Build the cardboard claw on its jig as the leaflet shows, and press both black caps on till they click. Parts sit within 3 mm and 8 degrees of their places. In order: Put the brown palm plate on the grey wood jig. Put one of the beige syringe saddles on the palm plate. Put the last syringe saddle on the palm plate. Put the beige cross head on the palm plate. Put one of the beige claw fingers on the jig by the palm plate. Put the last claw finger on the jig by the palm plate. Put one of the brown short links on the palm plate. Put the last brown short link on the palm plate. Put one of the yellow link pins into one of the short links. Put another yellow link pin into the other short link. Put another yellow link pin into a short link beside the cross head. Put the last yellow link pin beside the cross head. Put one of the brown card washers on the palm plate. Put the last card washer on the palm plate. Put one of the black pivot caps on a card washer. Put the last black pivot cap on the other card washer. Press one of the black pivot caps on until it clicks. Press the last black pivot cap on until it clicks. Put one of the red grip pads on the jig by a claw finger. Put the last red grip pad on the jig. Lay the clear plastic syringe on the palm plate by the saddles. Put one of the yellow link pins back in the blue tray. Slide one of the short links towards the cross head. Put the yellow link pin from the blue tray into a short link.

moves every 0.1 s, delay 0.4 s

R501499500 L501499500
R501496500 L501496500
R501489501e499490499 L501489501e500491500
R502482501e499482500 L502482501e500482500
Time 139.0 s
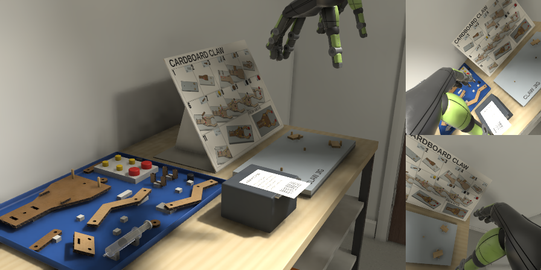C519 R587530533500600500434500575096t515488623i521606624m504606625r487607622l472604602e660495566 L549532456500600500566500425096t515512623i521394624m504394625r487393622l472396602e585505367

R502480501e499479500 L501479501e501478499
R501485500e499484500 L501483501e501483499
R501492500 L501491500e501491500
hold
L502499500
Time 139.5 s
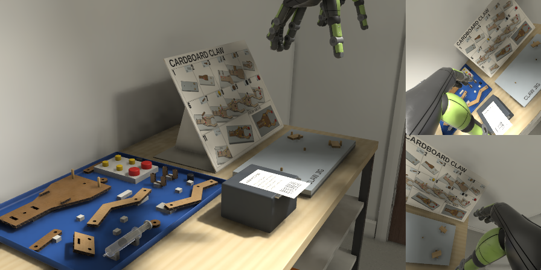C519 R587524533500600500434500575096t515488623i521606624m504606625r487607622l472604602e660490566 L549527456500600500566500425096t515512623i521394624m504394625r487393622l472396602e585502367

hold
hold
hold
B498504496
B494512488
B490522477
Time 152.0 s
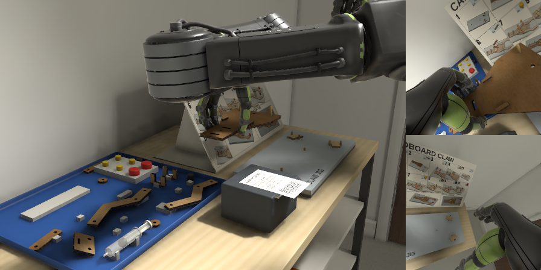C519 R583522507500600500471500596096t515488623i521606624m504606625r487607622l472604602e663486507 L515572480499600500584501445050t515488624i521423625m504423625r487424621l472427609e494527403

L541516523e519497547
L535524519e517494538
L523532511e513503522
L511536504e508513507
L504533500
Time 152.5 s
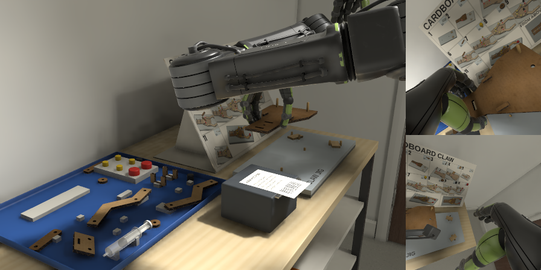C519 R584521507500600500471500596096t515488623i521606624m504606625r487607622l472604602e663486507 L540574495499600499583500444050t515488624i521423625m504423625r487424621l472427609e502538435

L501527499
L501519499
L502512499
L501505499
L501501499
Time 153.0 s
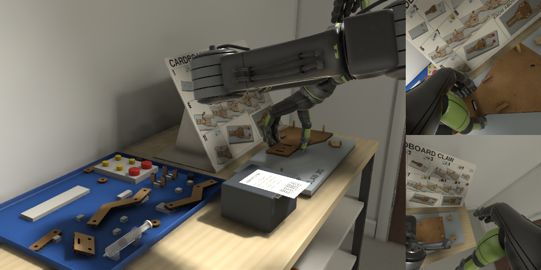C519 R584522507500600500471500596096t515488623i521606624m504606625r487607622l472604602e663486507 L550591501499600498583500444050t515488624i521423625m504423625r487424621l472427609e508541445

hold
hold
hold
hold
hold
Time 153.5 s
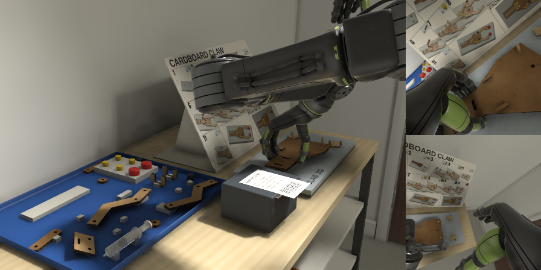C519 R584521507500600500471500596096t515488623i521606624m504606625r487607622l472604602e663486507 L550598501499600499583500444050t515488624i521423625m504423625r487424621l472427609e509544444

L500499499
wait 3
L501501502500500501500
L500503504500500502500
L500504503
L500503501
L501502498
L500502497
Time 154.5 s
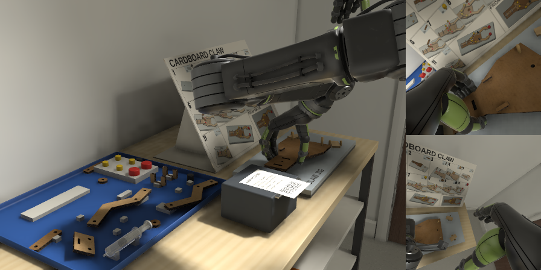C519 R583521507500600500471500596096t515488623i521606624m504606625r487607622l472604602e663486507 L550599501499600499583500444050t515488624i521423625m504423625r487424621l472427609e509544444

L501501499
L501501500
L501501499
L501502498
hold
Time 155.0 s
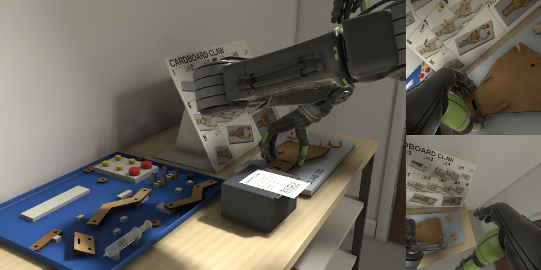C519 R584521507500600500471500596096t515488623i521606624m504606625r487607622l472604602e663486507 L549601502498600499583501444050t516488624i521423625m504423625r487424621l472427609e509545445

L501502499
hold
hold
L501500499
L501499499
